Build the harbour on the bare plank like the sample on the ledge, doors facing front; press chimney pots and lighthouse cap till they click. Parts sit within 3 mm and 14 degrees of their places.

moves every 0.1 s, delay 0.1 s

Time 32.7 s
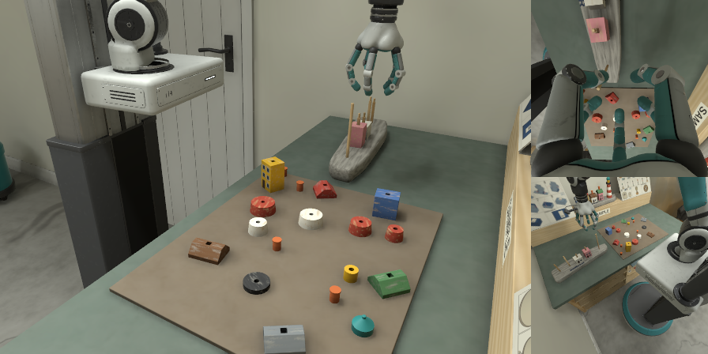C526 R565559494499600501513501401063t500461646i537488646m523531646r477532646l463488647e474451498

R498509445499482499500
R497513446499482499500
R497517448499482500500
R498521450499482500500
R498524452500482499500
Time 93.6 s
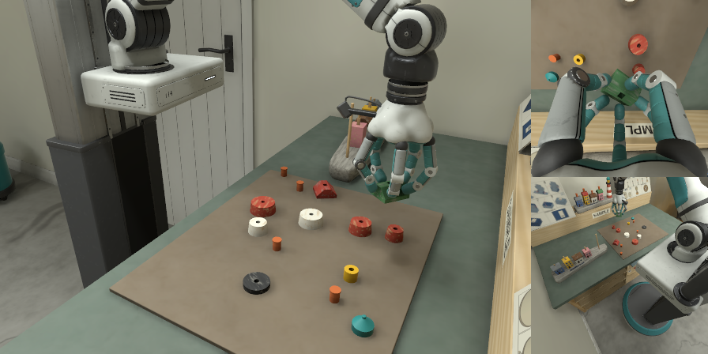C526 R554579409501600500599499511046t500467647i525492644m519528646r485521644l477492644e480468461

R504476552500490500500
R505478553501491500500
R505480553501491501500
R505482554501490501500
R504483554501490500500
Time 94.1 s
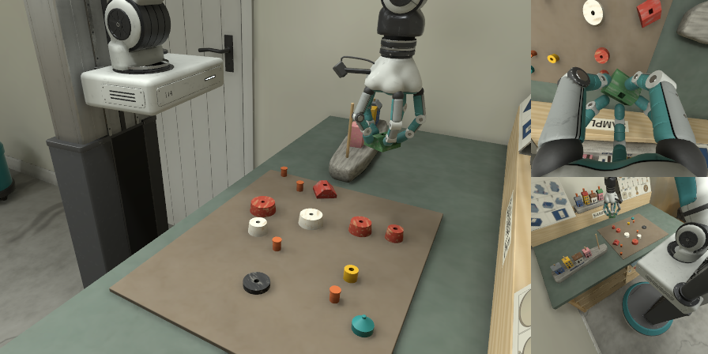C526 R557567437500600500596500528046t500467646i525492644m520528646r485521644l477492644e475456476

R504484555501491500500
R505486555501491500500
R505488555501491500500
R504490555501490500500
R504492555500490500500
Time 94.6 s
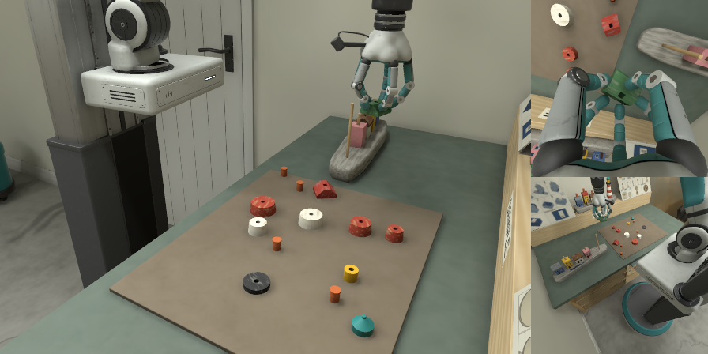C526 R560559467500600501590500544046t500467646i525492644m520528647r485521644l477492644e472450489

R505495555500491500500
R505498556501491500500
R505501556501490500500
R505507555501490500500
R504513553501491499500
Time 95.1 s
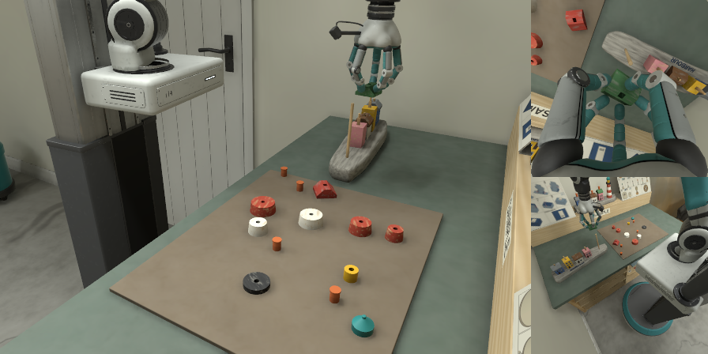C526 R563558497499600501580500559046t500467646i525492644m520528647r485521644l477492644e472449500

R504520547501491499500
R502525538501492500500
R502526526501494500500
R500523515500495500500
R499516507
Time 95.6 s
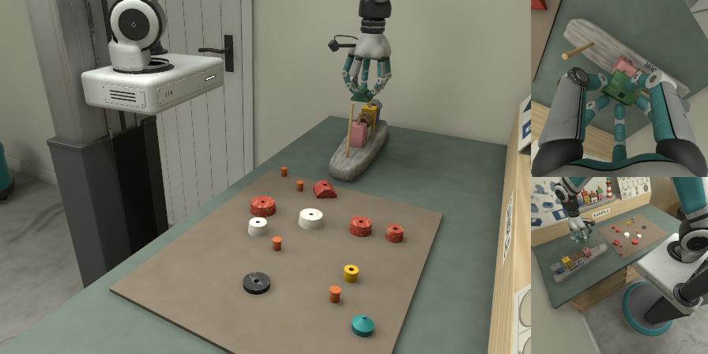C526 R565569519499600501571500571046t500467646i525492644m520528647r485521644l477492644e478454508

R498509503501498499500
R499504501
R499502500
R499501500500500500500
hold
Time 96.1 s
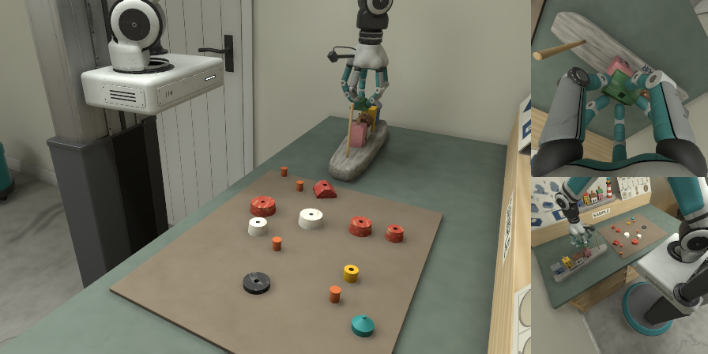C526 R566575522500600502568499573046t500467646i525492644m520528647r485521644l477492644e481456509

hold
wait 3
R498499498
hold
hold
hold
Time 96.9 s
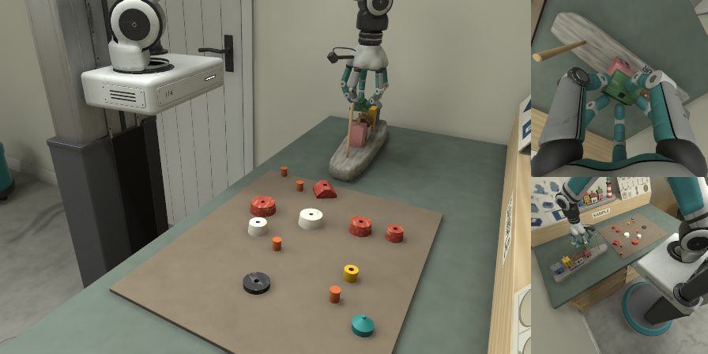C526 R565575522500600502568499573046t500467646i525492644m520528647r485521644l477492644e481456509

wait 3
R499501499
R499505498
R498508498
R498510499
R498513500
R499516500
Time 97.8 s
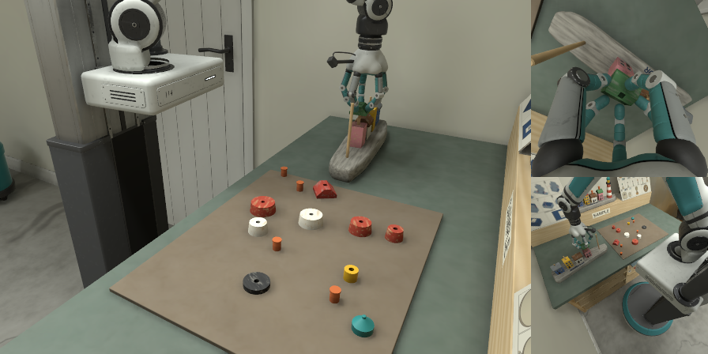C526 R565579521500600502568499573046t500467646i525492644m520528647r485521644l477492644e482458509

R499515500
R499512499
R498507499
R499504499500500499500
hold
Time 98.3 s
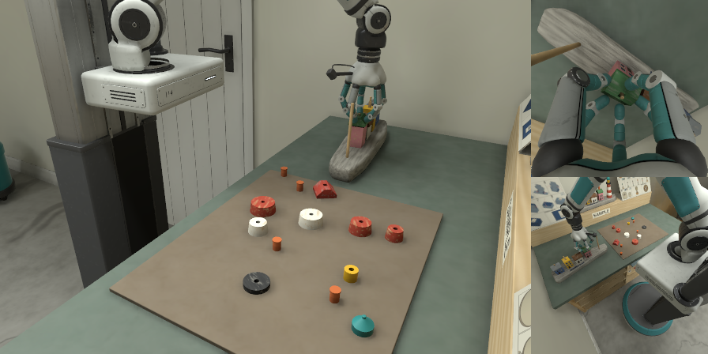C526 R565586521499600501568499573046t500467646i525492644m520528647r485521644l477492644e485461510

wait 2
R498499500t500503499m498496499
R498500500t500501500m500499500
Rt500499500i501500500m500501500r500501500l499500500
Rt500499500m501501500r499501500
Rt500499500i502499500r499502500l498499500
Rt500499500i502499500m501501500r499502500l498499500
Rt500496499i504499500m502502499r498503500l496499500
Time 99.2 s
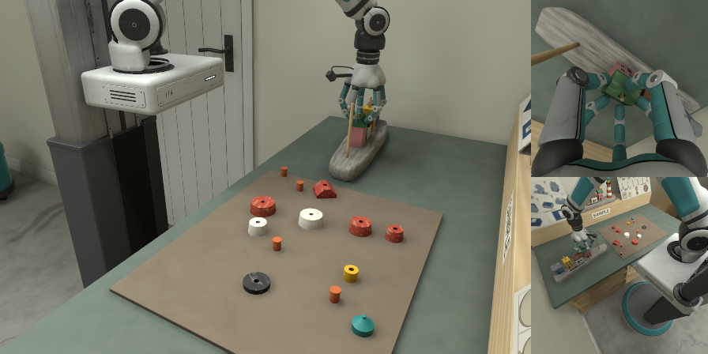C526 R565587521500600501568499573049t500465647i526492644m521529647r484522644l475492644e486461510

hold
Rt500498500i505498502m501501500r496505502l493498502
Ri505498502r496505502l493498502
Ri505498502r496505502l494498502
Ri504499501l496498501
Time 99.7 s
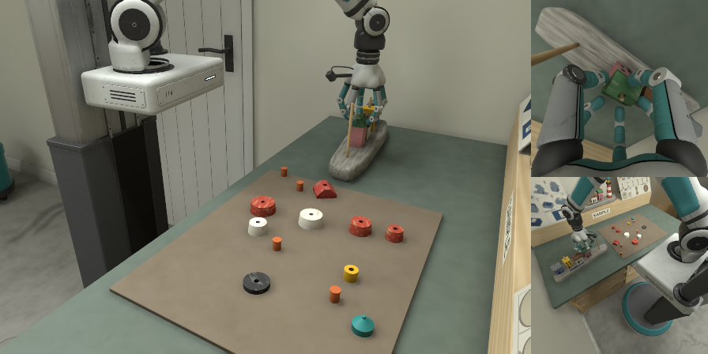C526 R565587521500600501568499573058t500462646i532490645m522531647r480528645l468490645e486461510

R499497499
R499488499
R498476499
R497464496
R495456492500499500500
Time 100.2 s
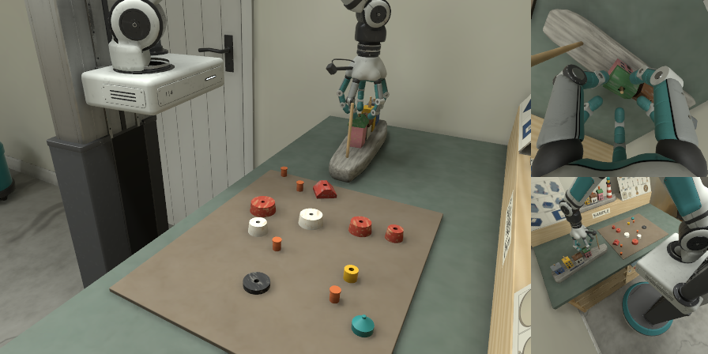C526 R565580521500600501568499573060t500462646i535489646m522531647r479530646l465488646e483459509

R490453483500498500500
R485455474500496500500
R481463464500494500500
R477474457499491501500
R475487452499490501500
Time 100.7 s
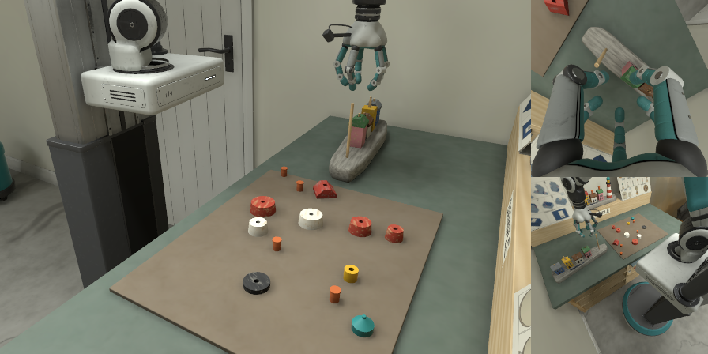C526 R559559508501600502562498578060t500462646i535489646m522531647r479530646l465488646e470448504

R474497450500490500500
R474507451500491500500
R475515453499490500500
R476524456499490500500
R478530458499490500500
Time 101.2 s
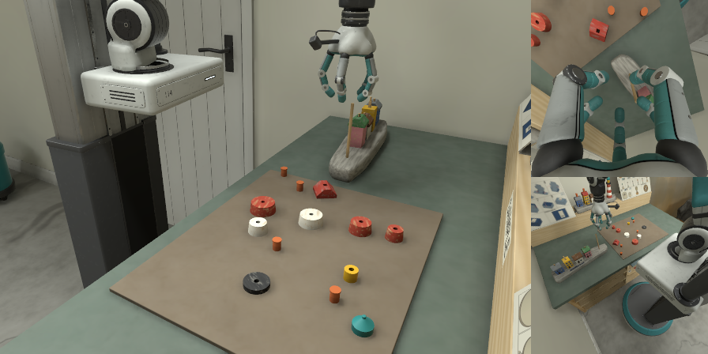C526 R546562483500600501547499588060t500462646i535489646m522531647r479530646l465488646e461443496

R480537463499490500500
R483541468499491500500
R486543475499491500500
R489541482499492500500
R493535489499494499500
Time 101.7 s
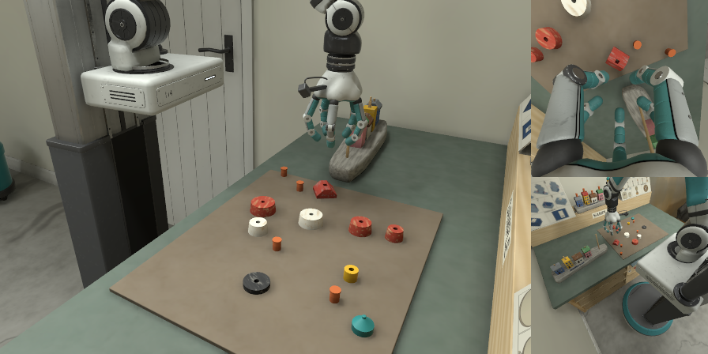C526 R537583466499600501531500595060t500462646i535489646m522531647r479530646l465488646e467448488

R495527494500495499500
R497517497
R498509498500498500500
R499504499
R499503500
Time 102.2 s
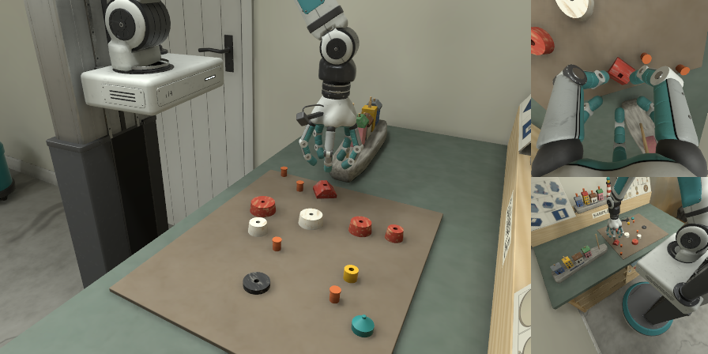C526 R536594463500600501524500597060t500462646i535489646m522531647r479530646l465488646e474453484

hold
hold
hold
R498505499
R498511498499499500500
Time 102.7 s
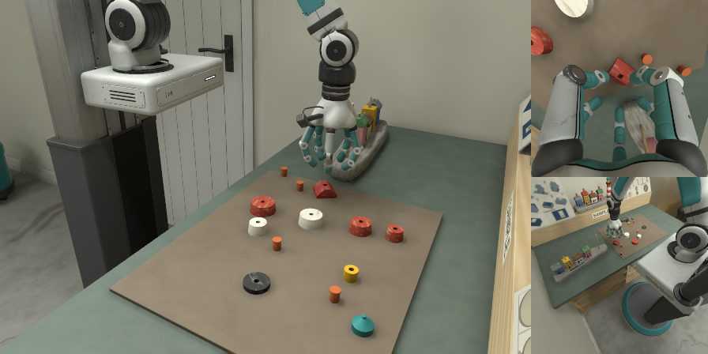C526 R536595463500600500524500597060t500462646i535489646m522531647r479530646l465488646e474453484

R499518498
R500522499
R499524500
R499521499t500501500i500500501m499498500r500499501l500500501
R499516499t500505500i496501501m497496500r502497501l503501501
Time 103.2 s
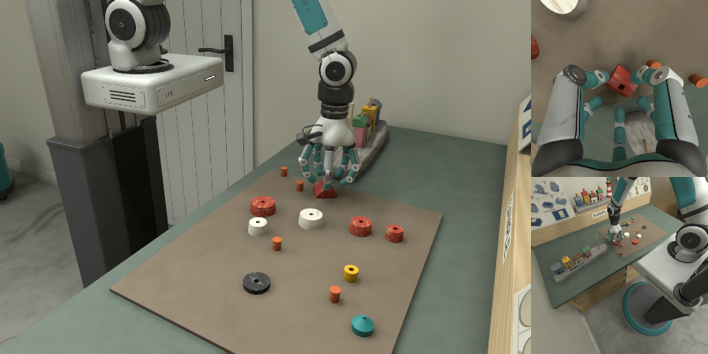C526 R536606463500600500523501597060t500462646i535489646m522531647r479530646l465488646e480458482

R498510500m497496500l504502500
R498505500t500505500i495501500m497496500r503495500l505502500
Rt500501499i498501499m499498499r501498499l502501499
Rt500504499i493502498m497495498r504494498l506502498
Rt500505498i492503497m496493497r505494497l508502497
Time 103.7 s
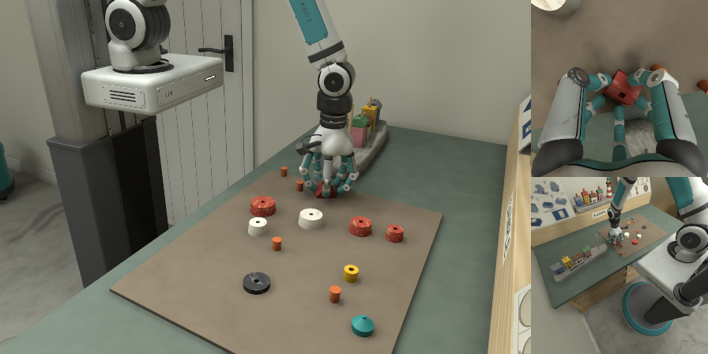C526 R536610463500600499523501597049t500467646i531490646m519527646r481525646l469490646e483462481

Rm496494498
Rt500505499m497494498l504501499
R499497500i496501499
R499487500m497493498r501499500
R499475500t500505498
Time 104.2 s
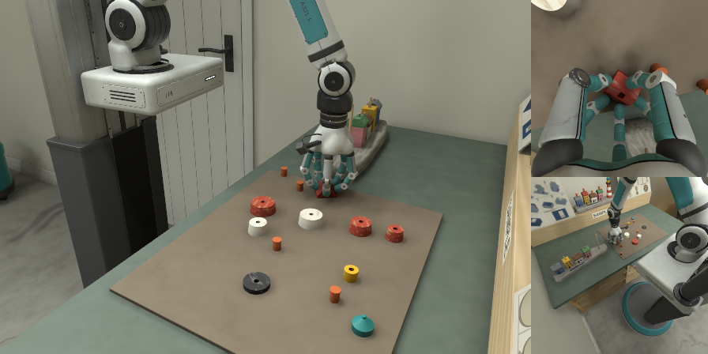C526 R536609463500600499523501597043t500469646i526492645m518526646r485521644l477492644e483461481

R501463503
R503454507
R505449513
R508447518500501500500
R511449524501503500500
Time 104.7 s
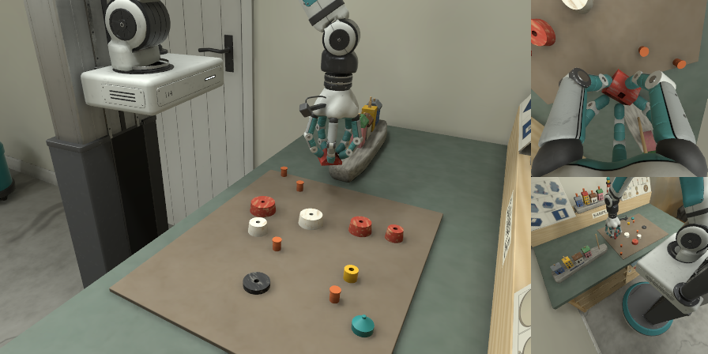C526 R538587467500600499523501597043t500469646i526492645m518526647r485521645l477492644e472451486

R514453529501506500500m498492497
R516457534500507500500
R518461538500507501500
R520465541501507500500
R521469543501507500500
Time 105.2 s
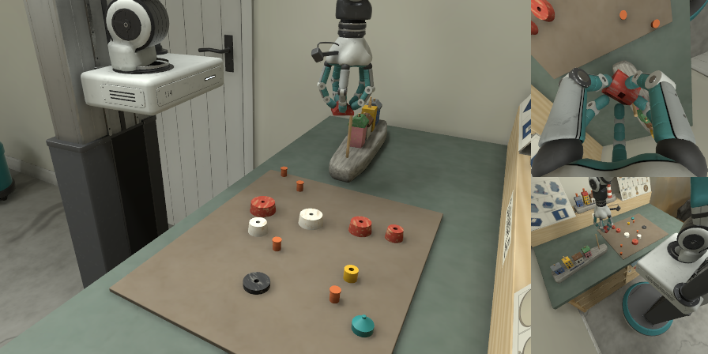C526 R546564485500600499534501594043t500469646i526492645m518526647r485521645l477492644e463444496

R521473545501507500500
R522477547501507500500
R523481548501507500500i497500499m498492497r499500500
R523485549501508500500
R523490550501508500500
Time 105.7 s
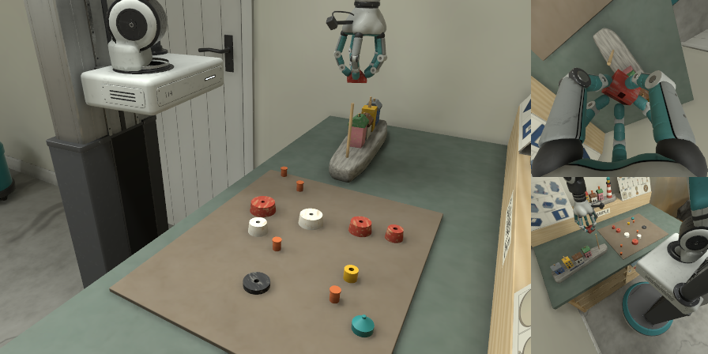C526 R559552510499600500546501589043t500469646i526491645m518526646r484520645l477492644e466446503

R524494551500507500500m498493497r502499499
R524500551500507499500
R524506550501507499500
R523513548501507500500
R521521546501507500500
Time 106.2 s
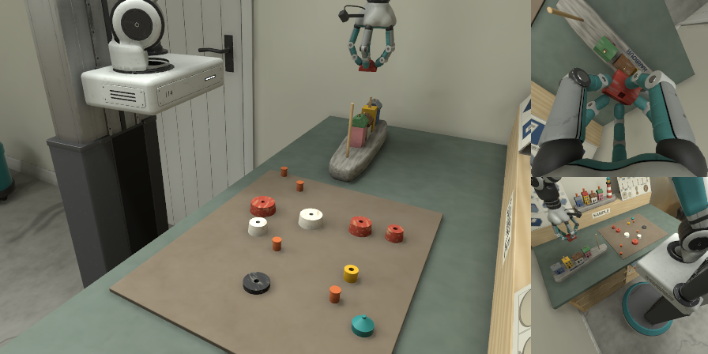C526 R572552537499600500558501582043t500468646i526491645m518526646r485520644l477492644e477454514

R518529539501507499500
R514533530501506499500
R508531519501505499500
R504527511500504499500
R501517505500503499500
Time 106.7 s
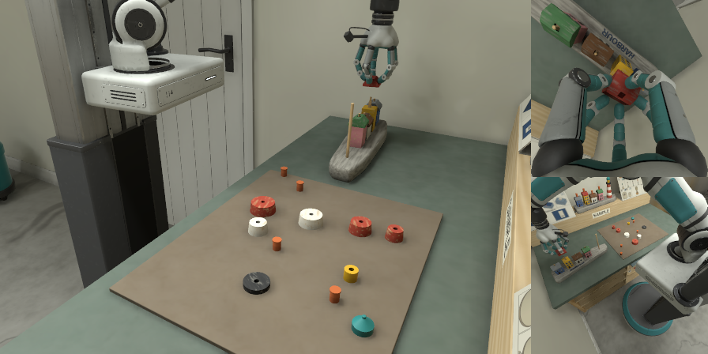C526 R581568554499600500566500575043t500468646i526491645m518526646r485520644l477492644e489468523

R500509502i498501499r500499500l501500499
R499504500501501500500
R498503500
R499502499
hold
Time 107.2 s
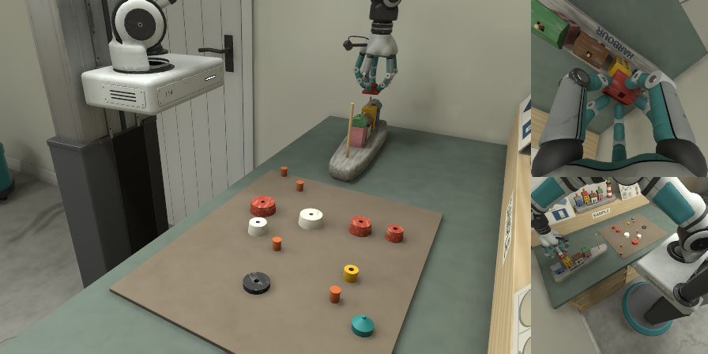C526 R581573555499600501568500573043t500468646i526491645m518526646r485520644l477492643e492471524

hold
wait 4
R498501499
R497504498500500501500
R497508497
R498510498
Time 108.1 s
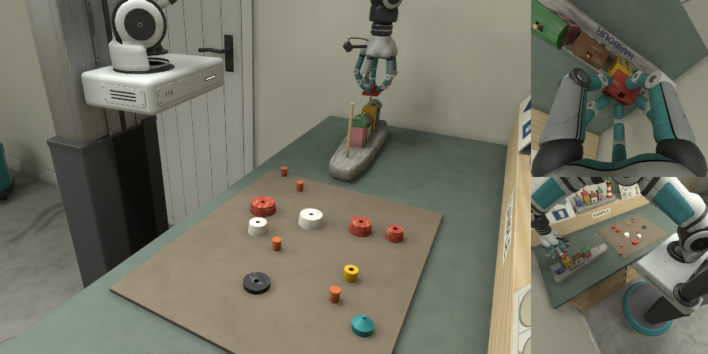C526 R581574555499600501568500573043t500468646i526491645m518526646r485520644l477492643e492472524

R499513499
R499515500i499501500l500499501
R498514499
R498511499
R499507499
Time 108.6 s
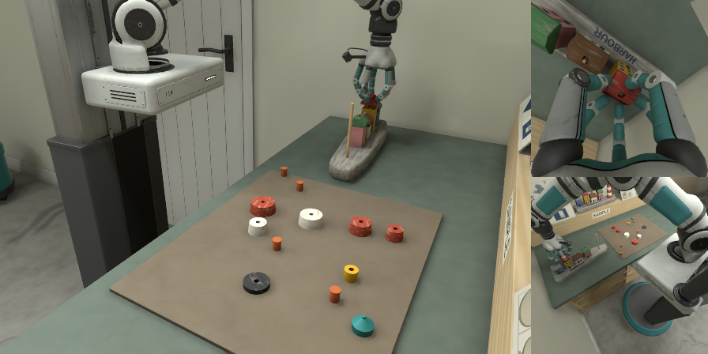C526 R581582554498600501568501573043t500468646i526491645m518526646r485520644l477492644e494475525

R499504500
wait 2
R498499499
hold
Rt500504498m498495498r501500499l501500499
R499500499t500501500i499500500m499498500r501500500l501500500
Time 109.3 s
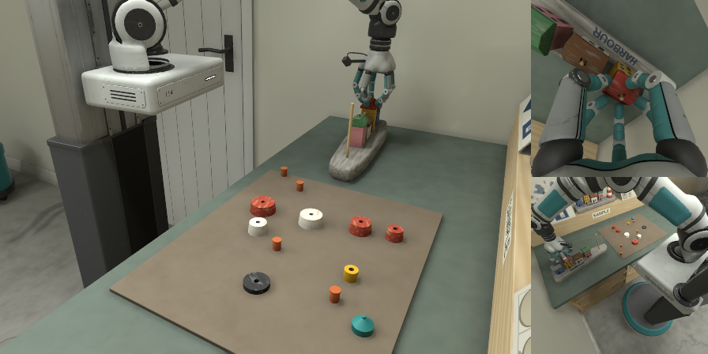C526 R581584554498600501568501573043t500469646i526491645m518526646r485519644l477492644e495476525

Rt500499500i501500500m501500500r500501500l499500500
Rm501500500r499501500
R498500500t500499500i501499500m501500499l498499500
Rt500499500i502499500m501501499r498501500
Rt500497500i503499500m502502500r498503501l497499501
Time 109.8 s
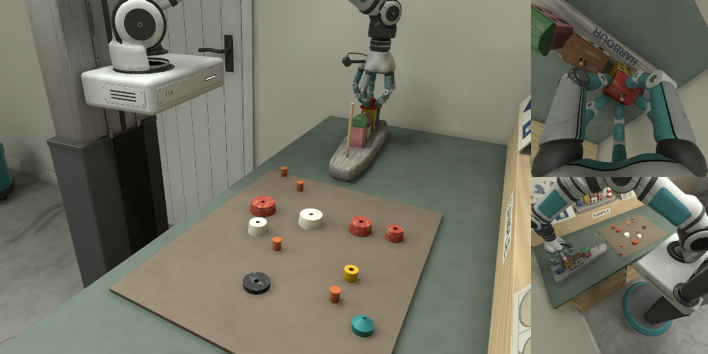C526 R581584554498600501568501573045t500467647i528491645m519527646r484520644l475492644e495476525

Rl497499500
Rt500499500m500501500l497499500
Ri503499501r497504501l495499501
Ri503499501m500500501r497505501l495499502
Rr497505502l495499502
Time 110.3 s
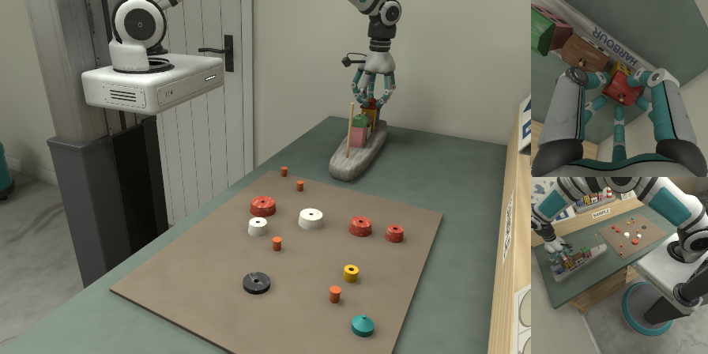C526 R581584554498600501568501573051t500465647i531490646m520529646r482523645l472490644e495476525

R499499499m501500500
R499497499i501500500
R499488499
R497478498
R491473492
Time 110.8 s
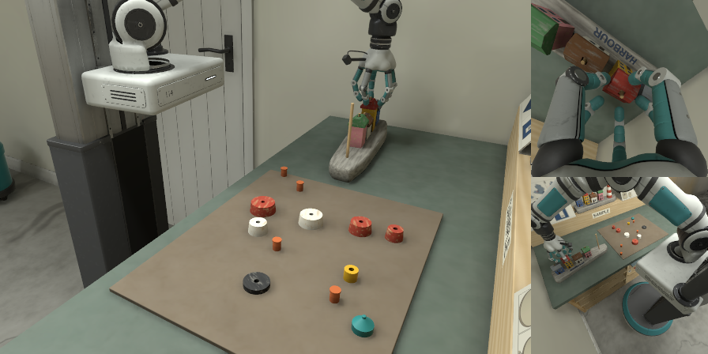C526 R581581554498600501568501573054t500465647i533489646m521529646r479528647l467489646e494475525

R483474485t500502500i499500500m499499500r501499500l501500500
R474479475t500505500i496501500m497496500r503496500l504501500
R466486468500499500500t500508500i492502500m495493500r505493500l508502500
R460493463500498500500t500510500i490503500m494492500l510503500
R459498462500498500500t500505500i496501500m497496500r503496500l504502500
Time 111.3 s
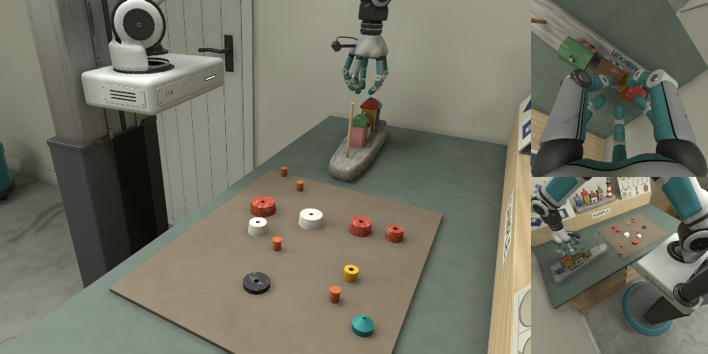C526 R569571543499600501568500574043t500471647i528491646m518524647r483523647l472491647e484461519

R459502461499498500500t500504500i496502500m497496500r503496500l505502500
R459505461499498500500t500504499i495502498m497495498r504495498l505502498
R458507462500497500500t500513494i483506491m489486491r511485491l517505491
R459508462t500500501i499500500m499499500r501500500l501500500
R460510462499498500500t500496502
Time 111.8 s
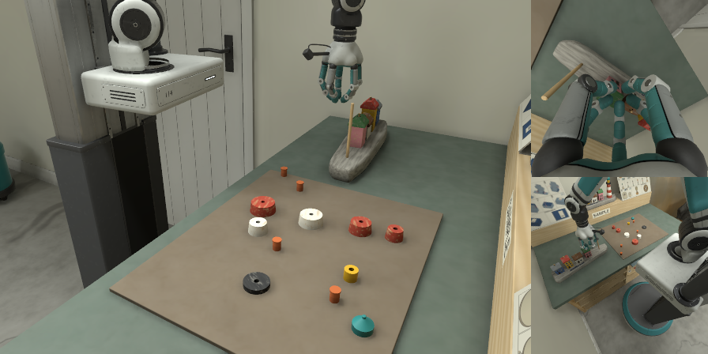C526 R547574522500600501564499577016t500483643i515495642m509513642r491512642l485495642e470448510

R460512462499498500500
R460514463499498500500i503499502
R460516463500498500500
R461518464500497500500l499500501
R463520465
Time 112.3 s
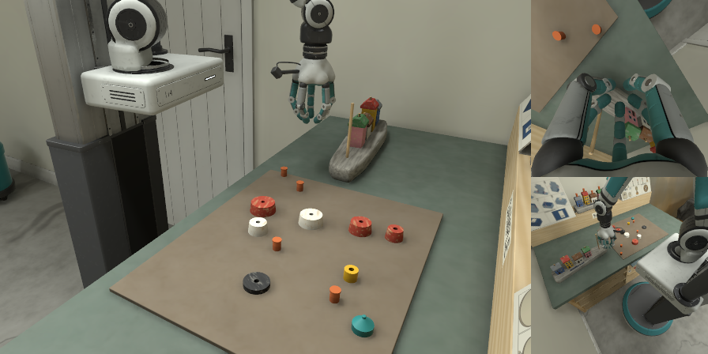C526 R527582503500600501561499579029t500477647i522493647m513518646r487519646l479493646e460443502

R466521469499498500500
R471521473499498500500
R478520480
R485517486499499500500
R492512492
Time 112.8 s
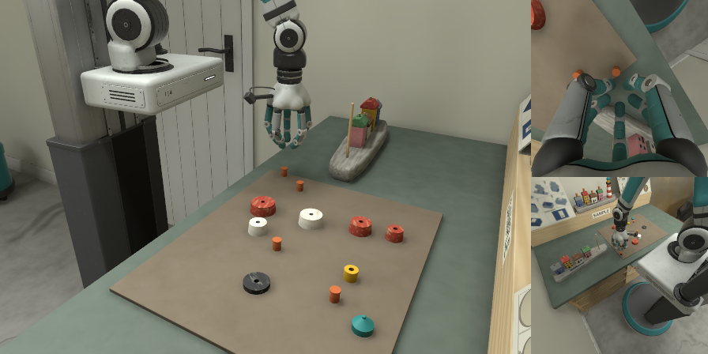C526 R512593489500600500559500581029t500477647i522493647m513518646r487519646l478493647e460443496

R496507496
R497503499500500500500
hold
hold
hold
R499504499
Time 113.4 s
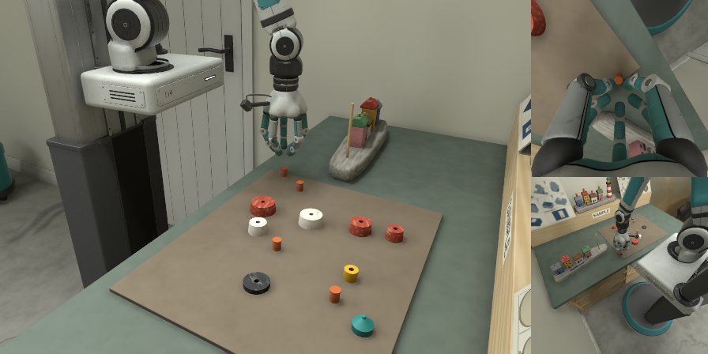C526 R510596487500600500558500581029t500477647i522493647m513518646r487519646l478493647e462444495

R499511498
R499518498
R500522499500500501500
R500523499
R499521499t500502500i498501500m500499501r500499500l502501500
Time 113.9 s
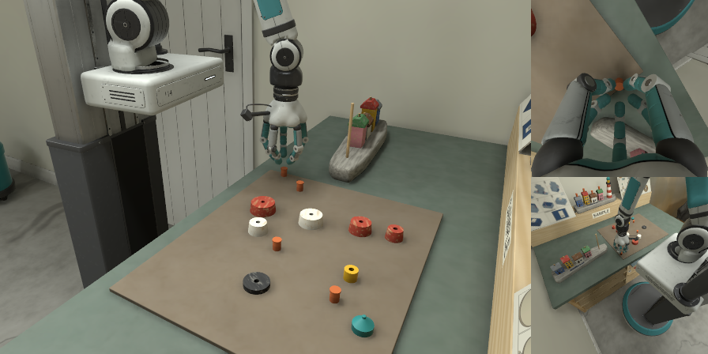C526 R511603487499600500558500581029t500477647i522493647m513518646r487519646l478493647e469448494

R498515499t500505500i495502500m498497501r502496500l505502500
R498510500t500505500m497496500l506502500
Rt500505500i495502500m497495500r503496500l506502500
R499501500t500505500i495501500m497495500r503496500l506502500
Rt500505500i495501500m497495500r503496500l506502499
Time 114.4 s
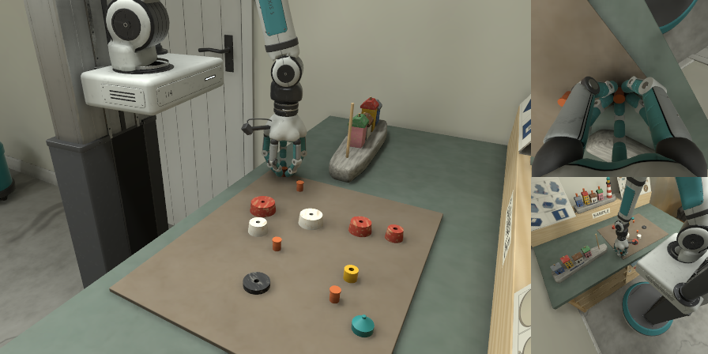C526 R511611487499600500558501581020t500482647i517495647m511514647r489515647l484495647e476453493

Rt500505500i495502500m496495499r503496500l506502499
Rt500502500i494502500m499499499r503496500l502500499
Rt500506497i492503495m494492495r505494496l509503495
R499498499t500517489i477507483m485480483r513481484l524507483
R499488499t500525481i466511470m478470471r521472471l535511470
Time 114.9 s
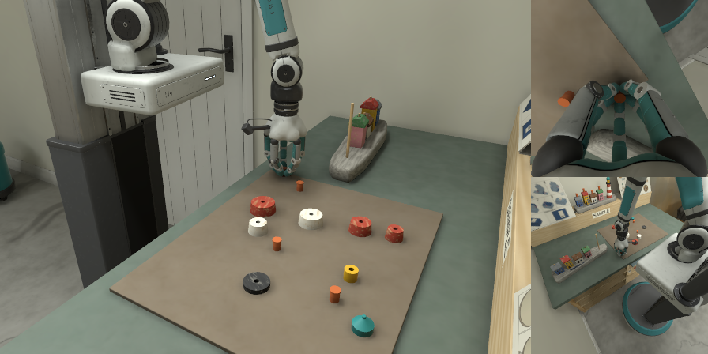C526 R511611487499600500558501581012t500487647i513496648m509512647r492512648l487496647e476453493

R500476500t500527478i464512466m477468466r522470467l538512465
R502464503t500526480i464511467r522470468l537512466
R507457507l537511467
R515454513
R522455519501499500500
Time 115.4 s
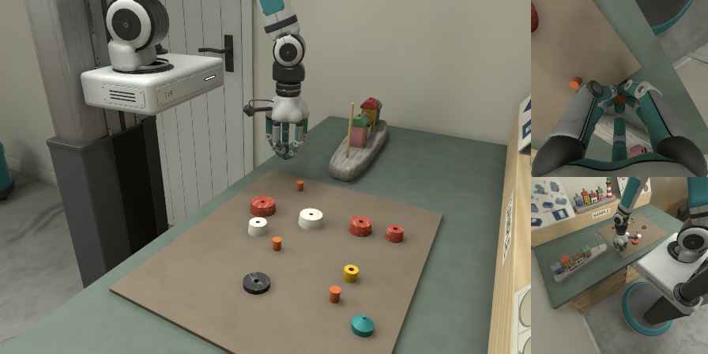C526 R512597488499600500558501581009t500489645i512496646m508510646r493511646l489497646e464445496

R528459524
R533465528500498500500
R536472531
R538478532501498500500
R540483533
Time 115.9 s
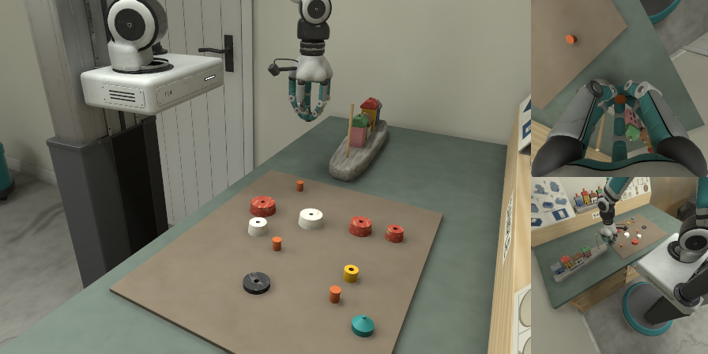C526 R526578500500600499556501583009t500489645i512496646m508510646r493511646l489497646e457442502

R541487534501499500500
R542492536500498500500
R542495536500498500500
R542500536
R540504535501499500500
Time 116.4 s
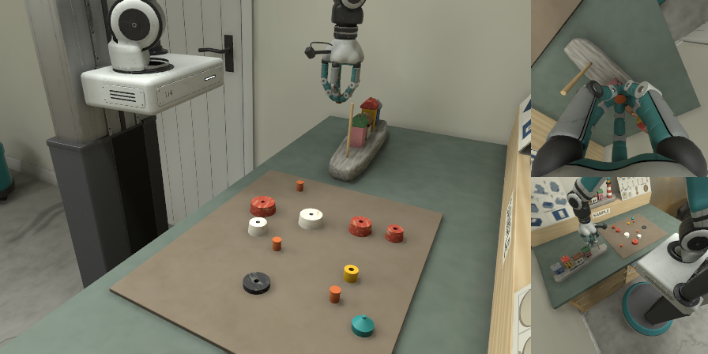C526 R551571521498600500554501584009t500489645i512496646m508510646r493511646l489497646e470448509

R537510532501498499500
R532513527
R523515520500499499500
R515515513
R507512507
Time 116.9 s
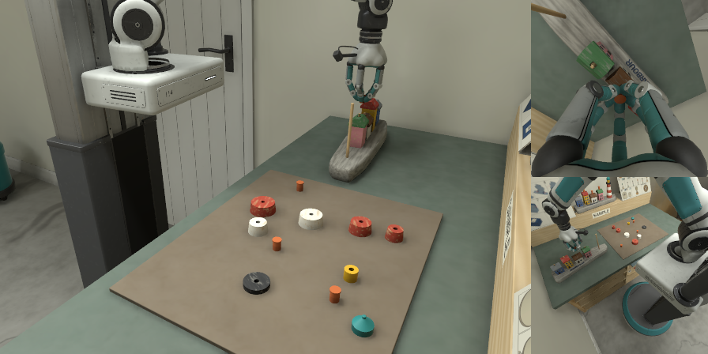C526 R570577537498600500552501585009t500489645i512496646m508510646r493511646l489497646e485462516

R502507503
R500502500
hold
hold
Rt500525481r521470467l536512467
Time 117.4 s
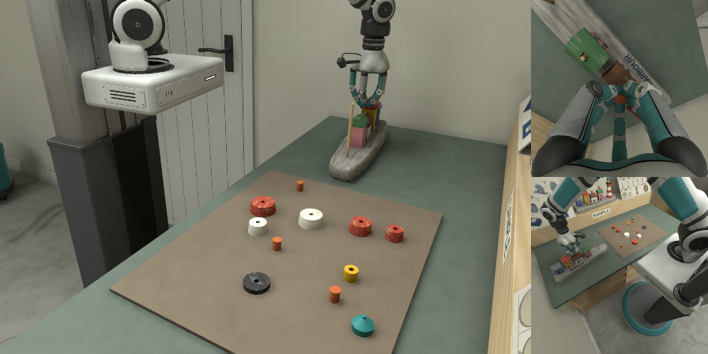C526 R572581539499600500552501585009t500489645i512496646m508510646r493511646l489497646e488465518

R498499499500499500500
hold
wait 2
R499502499
R499505499501500500500
R499509499
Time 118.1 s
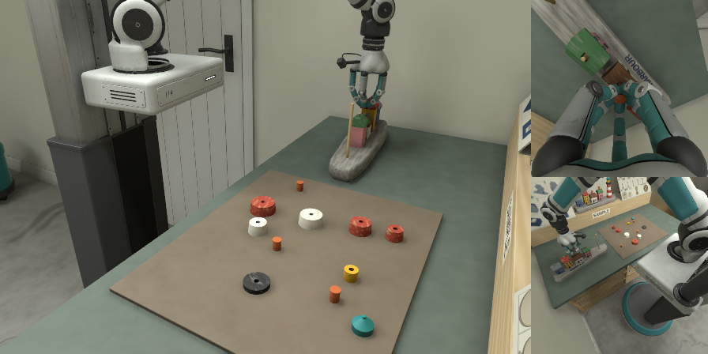C526 R572581538499600500551501586009t500489645i512496646m508510646r493511646l489497646e488465518

R499510499
R498508500500500500500
R498505500
R499507499
R499506499
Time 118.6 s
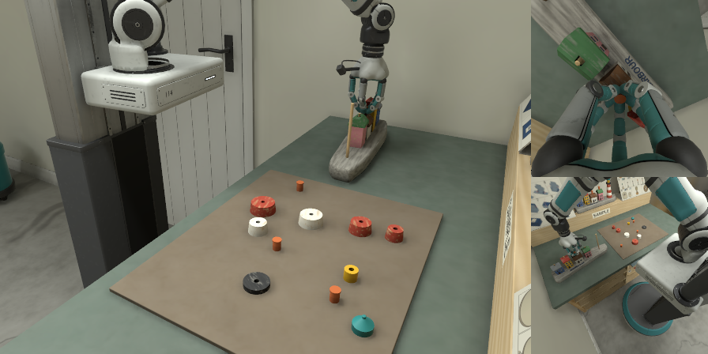C526 R572586539498600501551500586009t500489645i512496646m508510646r493511646l489497646e490467518

R498508499t500525482m477470468r521470468
R498511499
R498513499
R498515499t500526480m477469467r521471469l536511467
hold
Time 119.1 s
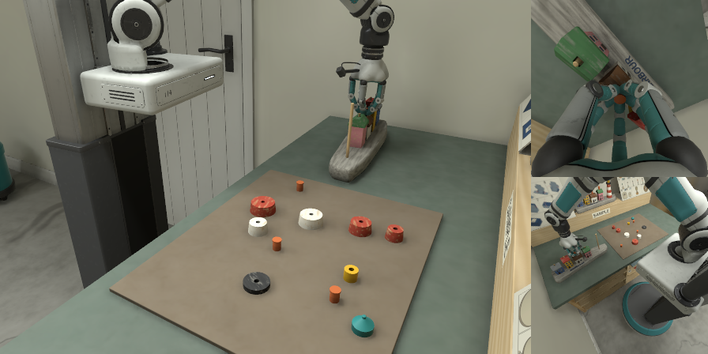C526 R572587539499600501551500586009t500489646i512496646m508510646r493510645l489497646e491468518

R498515499
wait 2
R498509498
R498504498
R498500499
R498496499
